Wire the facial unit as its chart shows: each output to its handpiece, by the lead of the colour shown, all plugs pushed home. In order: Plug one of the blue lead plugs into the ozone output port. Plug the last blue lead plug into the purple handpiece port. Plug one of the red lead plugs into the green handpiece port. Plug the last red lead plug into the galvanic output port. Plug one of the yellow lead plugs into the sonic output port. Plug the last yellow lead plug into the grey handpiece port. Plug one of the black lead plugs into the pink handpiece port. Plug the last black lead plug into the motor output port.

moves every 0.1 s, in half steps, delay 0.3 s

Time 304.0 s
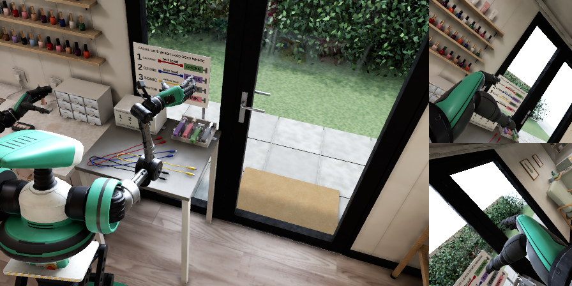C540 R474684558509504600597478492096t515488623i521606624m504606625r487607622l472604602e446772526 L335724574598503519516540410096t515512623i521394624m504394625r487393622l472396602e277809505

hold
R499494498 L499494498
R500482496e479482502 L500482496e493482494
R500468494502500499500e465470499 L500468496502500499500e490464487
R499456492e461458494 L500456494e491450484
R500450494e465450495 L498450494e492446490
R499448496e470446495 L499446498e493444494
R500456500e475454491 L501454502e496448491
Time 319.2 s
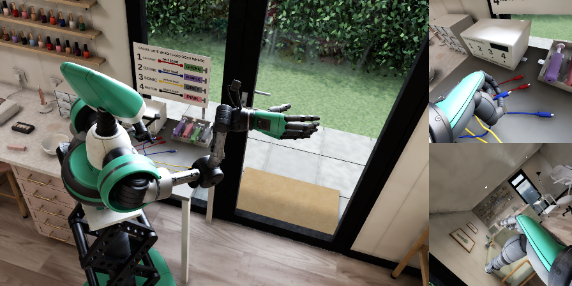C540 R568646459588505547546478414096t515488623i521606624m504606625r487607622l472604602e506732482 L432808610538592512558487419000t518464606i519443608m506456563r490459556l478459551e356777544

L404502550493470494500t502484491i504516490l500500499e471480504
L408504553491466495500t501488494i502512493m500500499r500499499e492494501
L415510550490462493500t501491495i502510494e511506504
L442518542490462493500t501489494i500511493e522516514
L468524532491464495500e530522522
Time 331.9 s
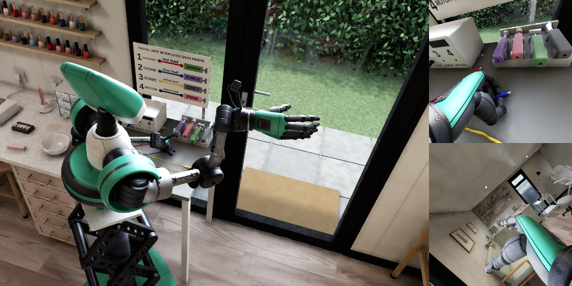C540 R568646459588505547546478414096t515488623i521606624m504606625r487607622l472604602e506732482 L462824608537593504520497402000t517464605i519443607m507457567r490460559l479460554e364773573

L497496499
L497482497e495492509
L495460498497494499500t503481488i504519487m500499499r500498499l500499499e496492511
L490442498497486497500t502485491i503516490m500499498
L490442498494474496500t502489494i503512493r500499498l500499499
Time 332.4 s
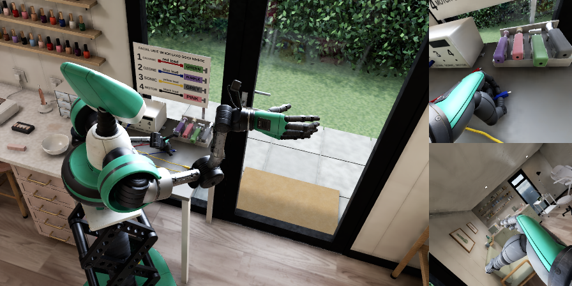C540 R569646459588505547546478414096t515488623i521606624m504606625r487607622l472604602e506732482 L461824608537593504520496402000t518464605i519443607m507456563r490458556l478459551e364773573

L491452500491460495500r500499499
L496468500489452494500t502486492i503514491
L498482501488448492500t502484491i503516490m500500501e551532472
L498492501488448492500t503481489i504518488r500500501e552530474
L498496501488448492500t502482489i503517488e554528473
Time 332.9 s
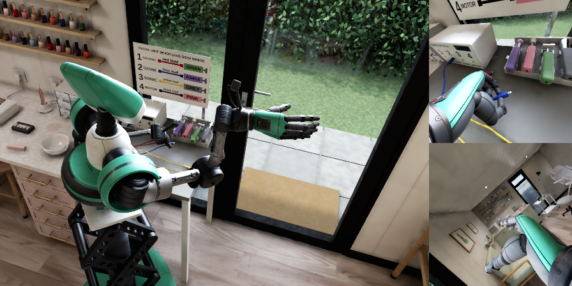C540 R568646459588505546546478414096t515488623i521606624m504606625r487607622l472604602e506732482 L459811607539592508542490410000t518464606i518443607m507455561r490457555l478458550e366775572

L499502503488448492500t502484491i502515490
L501506506488448492500t502487493i502513492
L501512508490452493500t502489494i502511493r500500499
L504516509491460495500t502491495i501510494
L505518511491468495500
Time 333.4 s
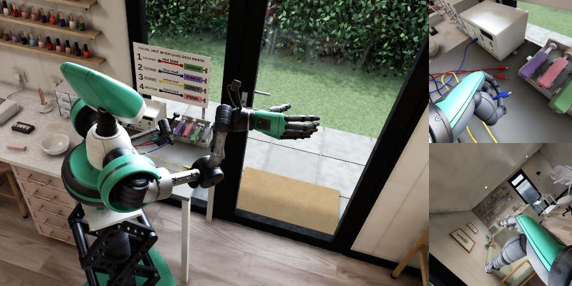C540 R568646459588505546546478414096t515488623i521606624m504606625r487607622l472604602e506732482 L459810608540590516578477441000t517464606i520443607m507455562r490457556l478458550e380783564

L503518512494474496500e524502496
L501514508497484499500
L500506504500494500500
hold
hold
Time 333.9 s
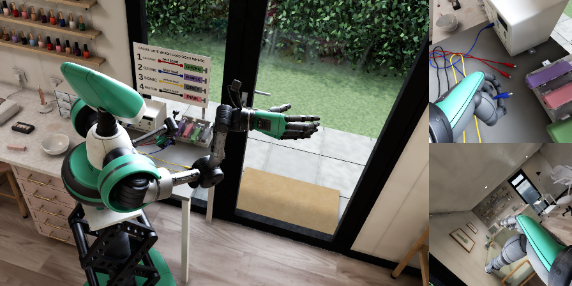C540 R569646459588505546546478414096t515488623i521606624m504606625r487607622l472604602e506732482 L460814611537590522591470471001t517465606i521443607m507455562r490457555l478458550e391786559

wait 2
L506498513496492500500e533504485
L510498526490484502500e574508460
L512500532486480504500t504489495i500511494r500500501l500500501e597502453
L512500532487482506500t504486493i500513492e593492468
L511500528491488504500t504484491i500515490e563488493
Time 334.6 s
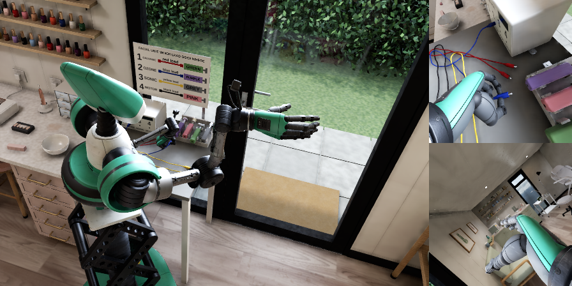C540 R568646459588505547546478414096t515488623i521606624m504606625r487607622l472604602e506732482 L460814613537590523592469474001t517465606i521443607m507455562r490457555l478458550e394786558

L509500524496494502500t504482489i499517488
L505498520i502516489
L502498514t503487493i502512493m500500499r499500499l500500499
L503500512t502491496i501509495
L505500511r500500499l501500500
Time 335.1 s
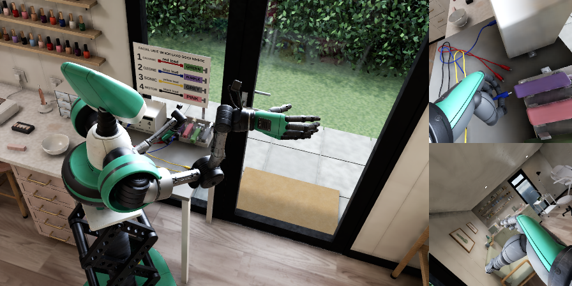C540 R569646459588505546546478414096t515488623i521606624m504606625r487607622l472604602e506732482 L463815620531593518595470489000t518465606i519444607m507455562r490457556l478458551e413784553

L506498513m500500501
L505498515
hold
Lt502489494i502510494
L501500506t503486493i503512493
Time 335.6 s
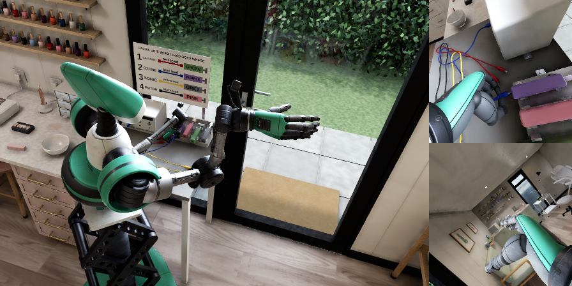C540 R569646459588505547546478414096t515488623i521606624m504606625r487607622l472604602e506732482 L464815624531593518595471489001t519465606i519443607m507455562r490457555l478458550e414784555

Lt503484492i503514491
L500500504t503482490i504517489
L498500496t503480488i504519487
L495500485t504478487i505520486
L491502471t503479487
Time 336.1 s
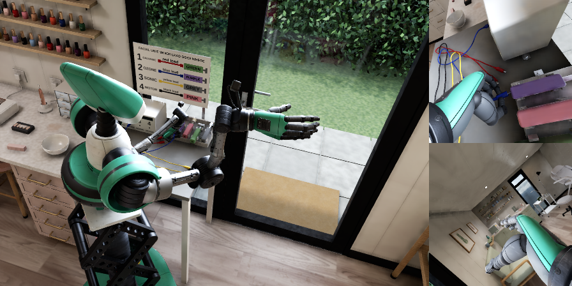C540 R568646458588505547546478414096t515488623i521606624m504606625r487607622l472604602e506732482 L464815624531593518595471489000t519464605i519443607m507455563r490457555l478458550e415783556

L487500462t503483490i504517489m500500499
L487498462t502488494i503513492m500500498r500499499l500500499e494508463
L490498467t501492496i502510494m500500499e500504462
L495500478
Lm500500501r500501500l500500501
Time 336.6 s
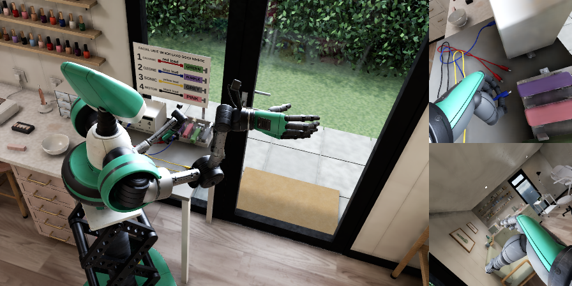C540 R569646459588505547546478414096t515488623i521606624m504606625r487607622l472604602e506732482 L462815619531593518595470489000t519464606i519443607m507455562r490457555l478458550e412785551

hold
hold
hold
L498500501502506499500
L498500501505512498500e473506508
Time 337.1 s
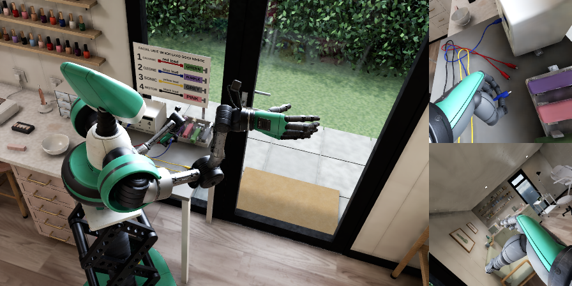C540 R569646459588505546546478414096t515488623i521606624m504606625r487607622l472604602e506732482 L461815615531593518595470489001t519465606i519443607m507455562r490457555l478458550e412785546

L498500501508518499500e457508513
L498502501510522498500
L498500501507520497500
L498500501505514498500
L499500498504508498500
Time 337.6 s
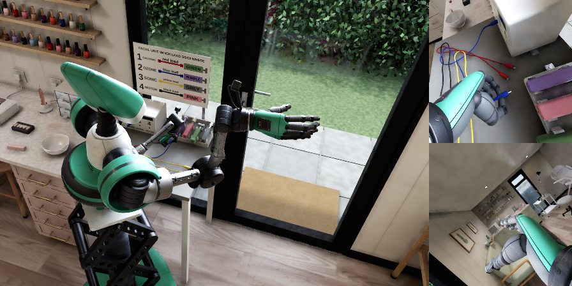C540 R569646459588505547546478414096t515488623i521606624m504606625r487607622l472604602e506732482 L461815615533592519593470480001t519465606i519443607m507455562r490457555l478458550e407786548

hold
hold
hold
hold
L506500519498500501500
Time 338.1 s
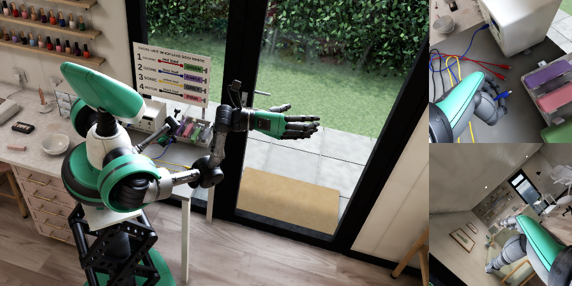C540 R569646459588505547546478414096t515488623i521606624m504606625r487607622l472604602e506732482 L461815615537591519590470468001t519465606i519443607m507455562r490457555l478458550e402787547

L511500539
L514498544
L510498537
L508500527
L506500517
L502498510e500498513
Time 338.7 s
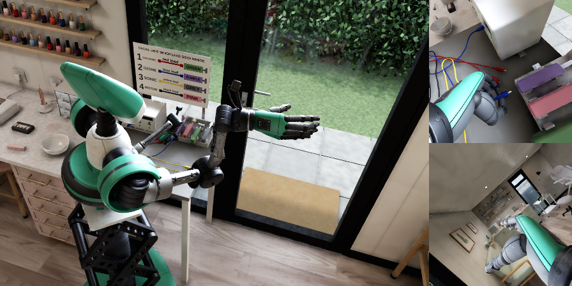C540 R569646459588505547546478414096t515488623i521606624m504606625r487607622l472604602e506732482 L463815621537591519590470469001t519465606i519443607m507455562r490457555l478458550e405786551

Lt501488495i503512493r499500501
Lt501486493i503514491
Lt502483491i504516489
Lt503481489i504518487
Lt504479488i505519486
